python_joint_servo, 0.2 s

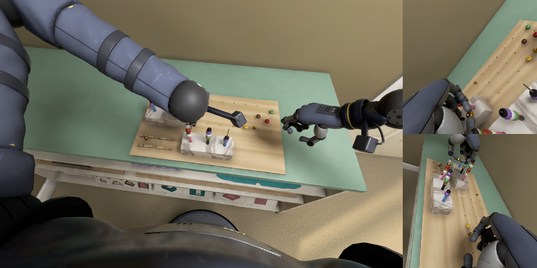R joints 84 78 -96 127 91 -45 -9, 404 -221 161, -6 4 -100, 57 82 0, 11, tips 17 29 106, 17 66 108, 6 44 74, -10 40 66, -21 39 59. L joints 107 23 -117 131 54 -83 104, 424 72 173, 2 19 -98, -99 12 0, 2, tips 18 -33 106, 18 -58 107, 7 -44 67, -10 -42 59, -21 -40 54. Torso joints 715. Base. Head 8 60. Camera 116 9 610, 50 7 -86, 14 -99 0
right.servo_j([1.466, 1.369, -1.678, 2.225, 1.590, -0.782, -0.157])
right.gripper.move(0.011)
right.move_thumb(0.017, 0.029, 0.106)
right.move_index(0.017, 0.066, 0.108)
right.move_middle(0.006, 0.044, 0.074)
right.move_ring(-0.010, 0.040, 0.066)
right.move_little(-0.021, 0.039, 0.059)
left.servo_j([1.872, 0.406, -2.037, 2.295, 0.938, -1.449, 1.819])
left.gripper.move(0.002)
left.move_thumb(0.018, -0.033, 0.106)
left.move_index(0.018, -0.058, 0.107)
left.move_middle(0.007, -0.044, 0.067)
left.move_ring(-0.010, -0.042, 0.059)
left.move_little(-0.021, -0.040, 0.054)
torso.move(0.715)
base.move(0.000, 0.000, 0.000)
head.move(0.143, 1.044)

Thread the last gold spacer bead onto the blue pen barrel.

right.servo_j([1.465, 1.370, -1.679, 2.224, 1.591, -0.781, -0.159])
right.move_middle(0.006, 0.044, 0.073)
right.move_ring(-0.010, 0.041, 0.065)
left.servo_j([1.880, 0.374, -2.041, 2.292, 0.902, -1.368, 1.730])
left.gripper.move(0.000)
left.move_thumb(0.018, -0.035, 0.105)
left.move_index(0.019, -0.055, 0.106)
left.move_middle(0.007, -0.044, 0.066)
